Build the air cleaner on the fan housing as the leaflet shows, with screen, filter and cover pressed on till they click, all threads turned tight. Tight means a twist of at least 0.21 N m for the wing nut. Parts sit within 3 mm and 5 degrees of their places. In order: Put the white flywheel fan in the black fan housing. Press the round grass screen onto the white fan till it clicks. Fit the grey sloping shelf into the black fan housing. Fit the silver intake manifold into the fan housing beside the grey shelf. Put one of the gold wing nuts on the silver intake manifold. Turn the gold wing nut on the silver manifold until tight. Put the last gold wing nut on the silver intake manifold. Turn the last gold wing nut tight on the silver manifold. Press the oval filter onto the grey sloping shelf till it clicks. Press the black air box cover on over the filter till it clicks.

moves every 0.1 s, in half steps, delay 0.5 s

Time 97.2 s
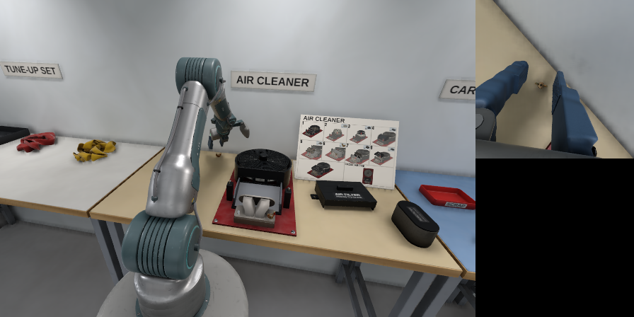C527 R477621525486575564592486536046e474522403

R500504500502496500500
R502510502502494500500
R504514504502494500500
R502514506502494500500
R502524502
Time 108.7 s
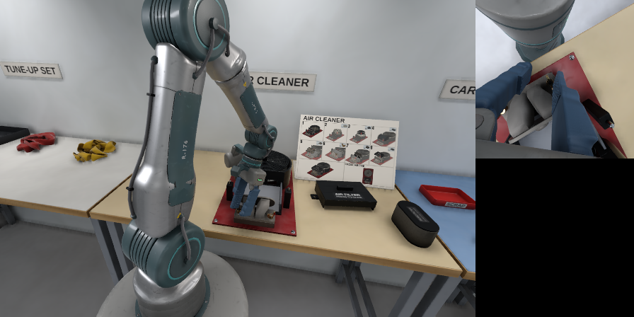C527 R500620394472594481444500583040e479494352

R488514499
R480504505
R479498513
R485496523
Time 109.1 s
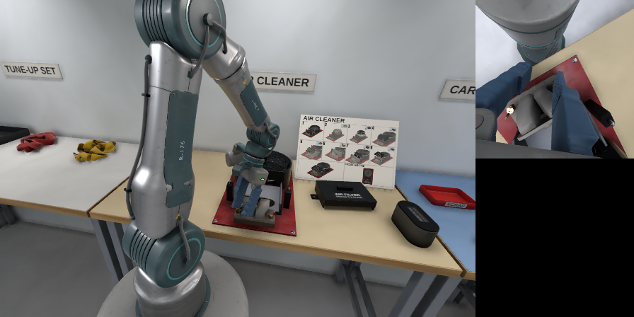C527 R500618389472594481444500583040e476492347

R498498530
R510498527
R521498513
R526496504
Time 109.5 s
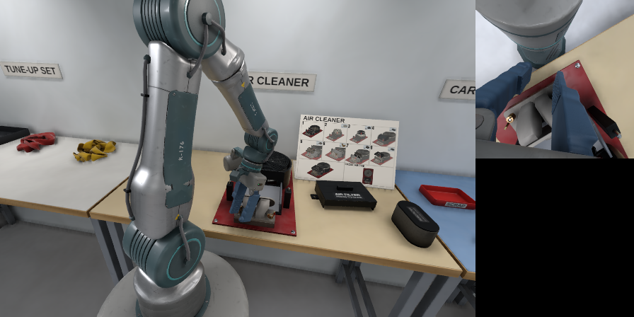C527 R498621389472594481444500583040e476492348

R516490499
R504482496
R499482476
R497490452
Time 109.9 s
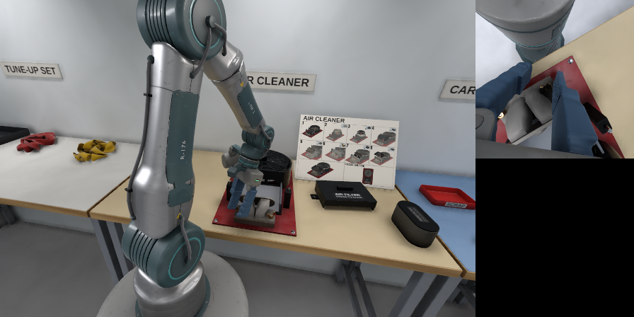C527 R498621394472594481444500583040e477493351

R497506458
R495516482
R488514499
R480504505
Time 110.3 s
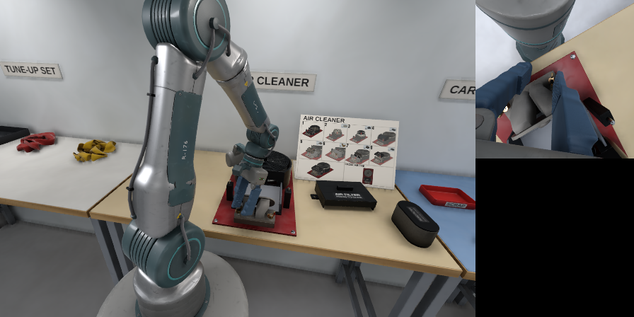C527 R501619394472594481444500583040e478493351

R477498515
R484496525
R498498528
R513498525
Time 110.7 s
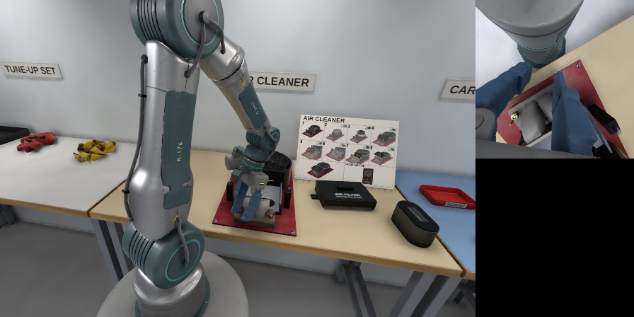C527 R500620388472594481444500583040e476493348

R521498513
R526498504
R516490499
R504482496
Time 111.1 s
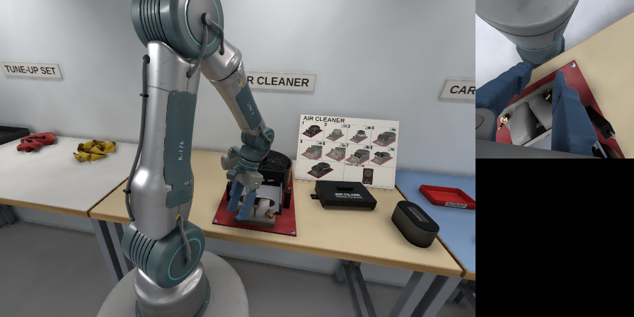C527 R497621392472594481444500583040e477493350

R499482476
R497490452
R497504458
R495514482
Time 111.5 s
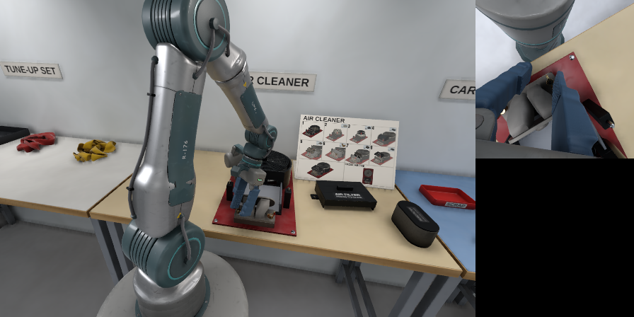C527 R500621394472594481444500583040e479494352

R488514499
R480506505
R479498515
R484498525
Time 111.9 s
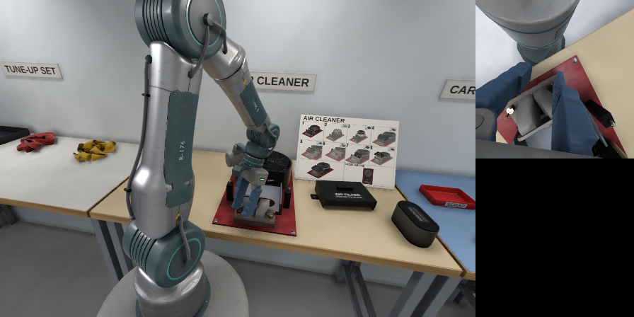C527 R500618389472594481444500583040e476492347

R498498528
R509498525
R509498515
hold
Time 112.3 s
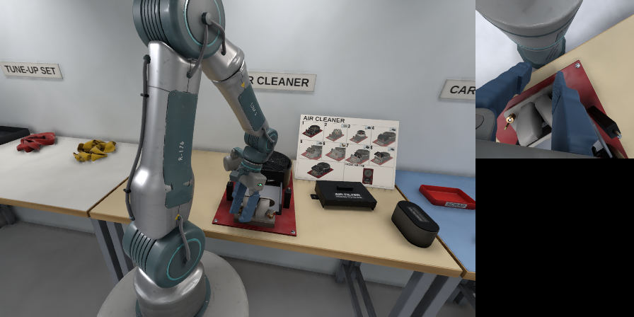C527 R498621389472594481444500583040e476492348

R502498500
hold
R502498498
R512498497
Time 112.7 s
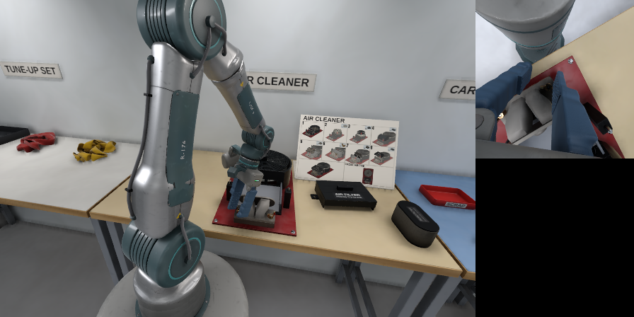C527 R498621394472594481444500583040e477493351

R522496497502500500500
R518488497
R506480496
R499482478
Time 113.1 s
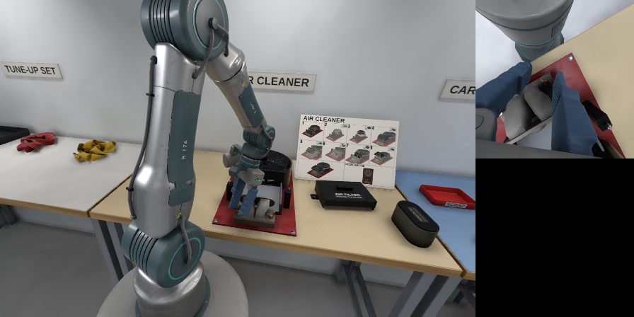C527 R498621395472594481444500583040e478493352

R497492454
R497506458
R495516480
R488514497
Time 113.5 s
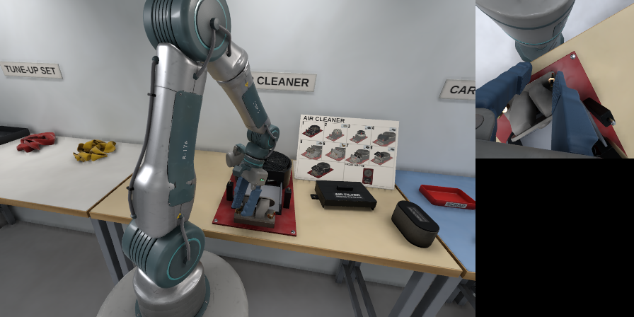C527 R501619394471594481444499583040e478493351

R480504505
R479498515
R484498525
R498498530
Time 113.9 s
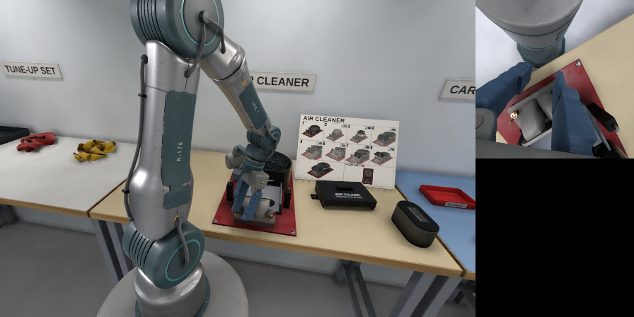C527 R500620388472594482444499583040e476492347

R511498525
R521498513
R526496504
R516488499
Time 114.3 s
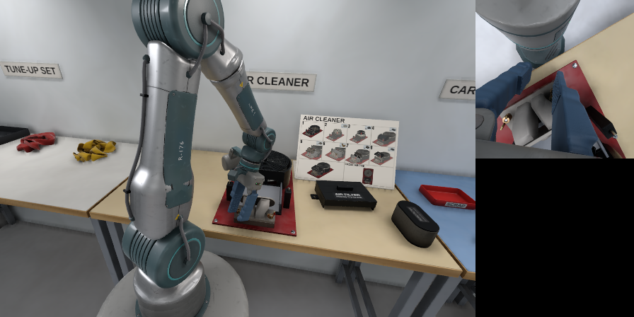C527 R497621391472594481444500583040e476493349

R504480496
R499482478
R497492454
R497506458
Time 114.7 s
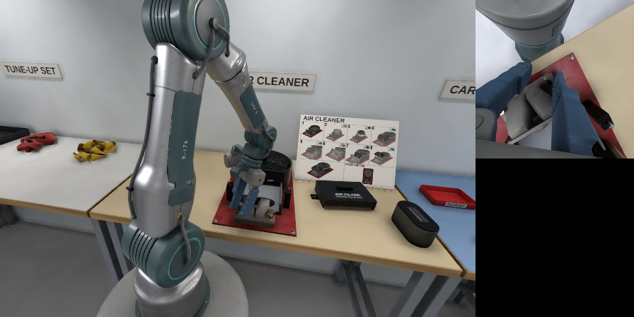C527 R500621394471594481444500583040e479494352

R497516482
R488514499
R478504505
R477498513
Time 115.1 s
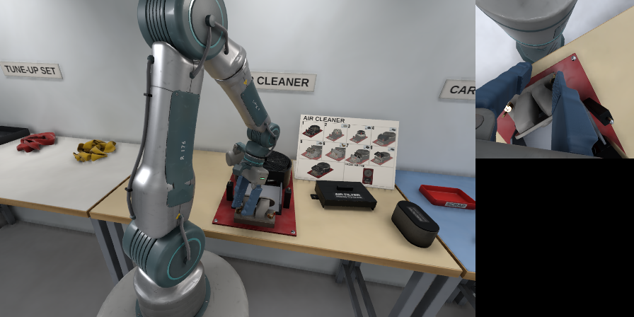C527 R501618390472594482444499583040e476492348

R485498523
R500498530
R512498527
R521498513
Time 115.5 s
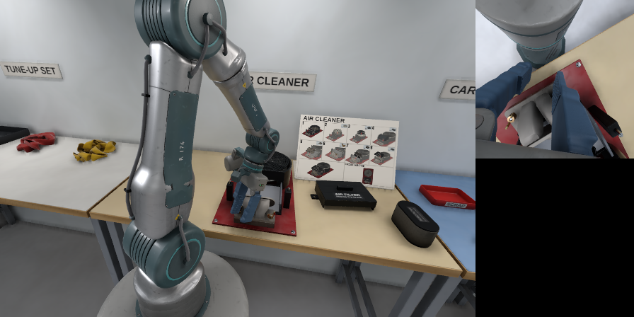C527 R499621389472594481444499583040e477493348

R526496504
R516490499
R504482496
R499482478
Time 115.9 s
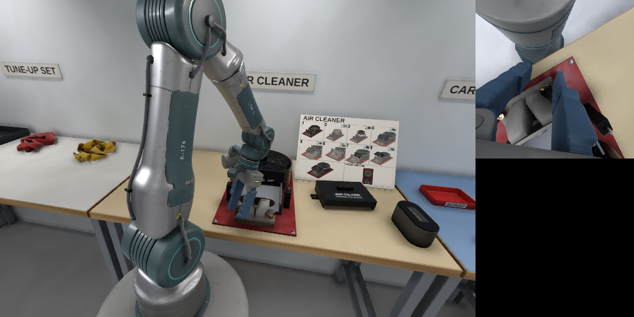C527 R498621394472594481444500583040e478493351

R497490454
R497506458
R497516480
R488514499
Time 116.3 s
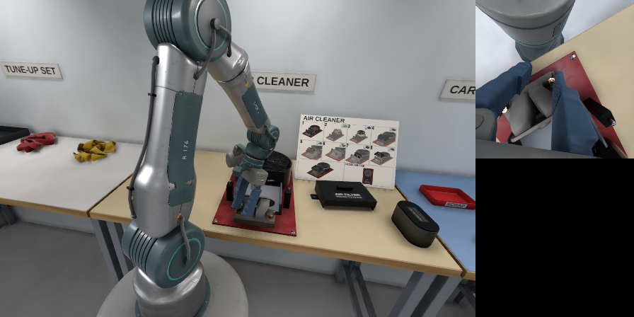C527 R501619394471594481444499583040e478493351

R478504505
R477498515
R485496523
R500498528
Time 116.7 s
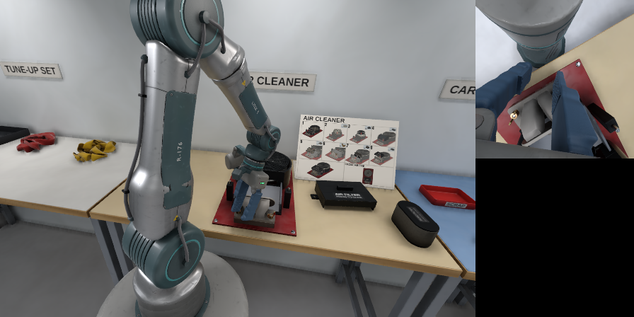C527 R500620388472594482444499583040e477492348

R513498525
R521498515
R526498504
R516490499
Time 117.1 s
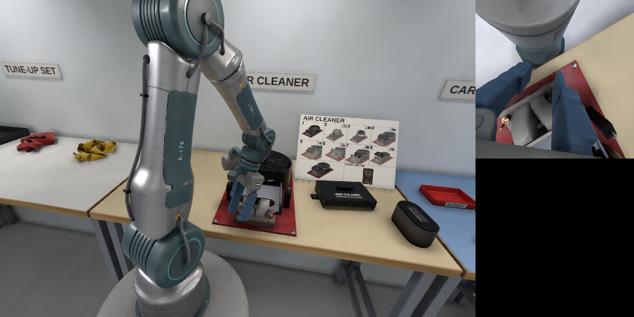C527 R497621390472594481444500583040e476493348

R504482496
R499482478
R497490454
R497504458
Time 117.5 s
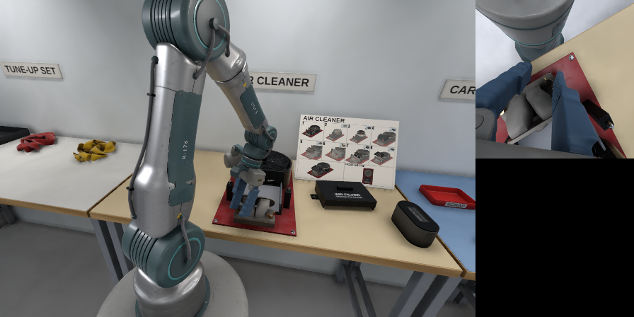C527 R500621394471594481444500583040e479494352

R495516480
R488514499
R480504505
R479498515
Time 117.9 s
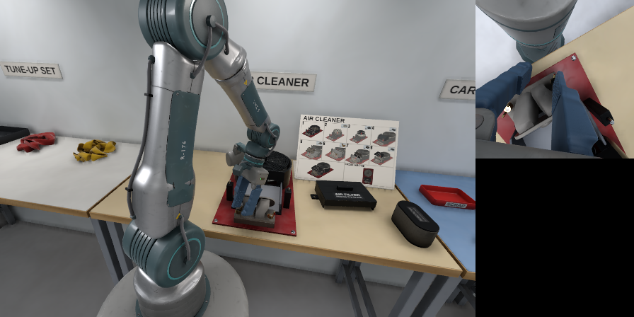C527 R501618390472594482444499583040e476493348

R485498523
R498498528
R511498525
R521498515
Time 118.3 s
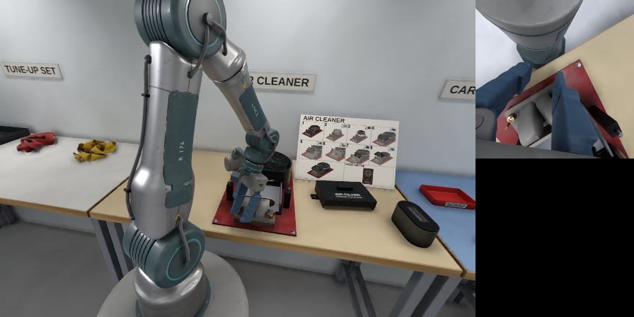C527 R499621389472594481444500583040e476493348

R526498506
R516490499
R504482496
R499482476
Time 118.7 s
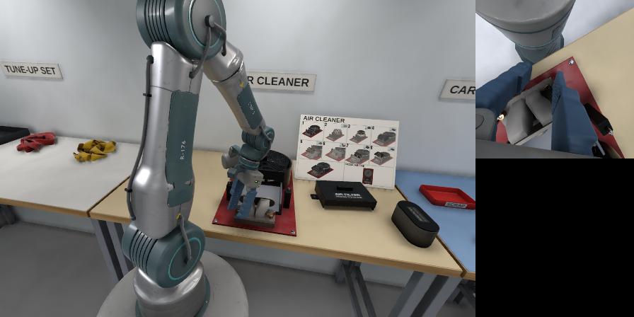C527 R498621394472594481444500583040e477493351

R497490454
R497504458
R497516482
R488514499
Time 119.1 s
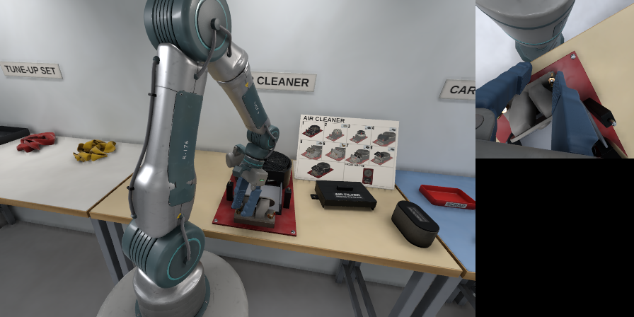C527 R501620395472594481444499583040e478493351

R480504505
R482498501
R490498497
hold
